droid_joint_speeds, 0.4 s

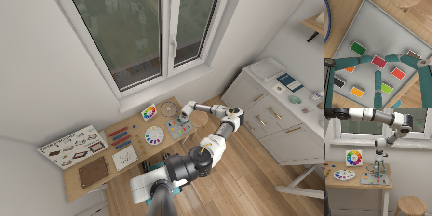R joints 64 68 -102 94 -106 55 20, 397 -367 788, 0 0 -100, -97 -23 0, 34, tips 0 -23 199, 20 12 199, -20 12 199. Torso joints 490. Base. Camera 36 -32 1995, 44 -15 -89, -33 -94 0

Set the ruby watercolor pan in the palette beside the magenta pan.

[-0.06, -0.06, -0.01, -0.08, -0.02, -0.07, 0.00, 0.81, 0.000, 0.000, 0.000, 0.000, 0.000, 0.000, 0.000, 0.000, 0.000, 0.000, 0.000, 0.000, 0.000]
